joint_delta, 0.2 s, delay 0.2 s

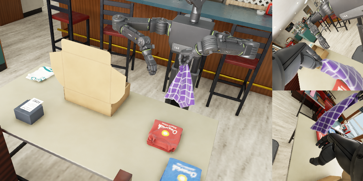R joints 84 77 -93 144 74 -49 12, 351 -157 231, 0 0 -100, 53 85 0, 45, tips 13 11 105, 17 68 106, 4 68 105, -10 69 102, -23 70 91. L joints 108 34 -92 80 144 -81 -65, 489 64 427, -5 -13 -99, 37 92 -14, 0, tips 11 -31 105, 17 -40 105, 2 -42 106, -10 -38 102, -23 -40 92. Torso joints 788. Base. Camera 1671 240 1031, -77 -28 -58, -40 91 9

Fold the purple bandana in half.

R500500500500500500500501t500500500i501500500m499500500r500500500l500500500 L540368422438503493439500t504476489i499513494m502508496l500499500 B500500500
